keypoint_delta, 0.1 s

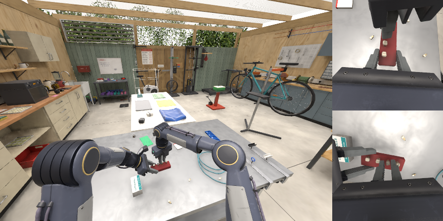R -25 560 476, -2 100 0, 80 1 59, 15. L -67 593 451, 67 70 25, 34 0 -94, 40. Base. Camera 691, 0 43 90, 100 0 0

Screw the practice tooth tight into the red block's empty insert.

R501505499499499500499499500 L499499500498499509505499490
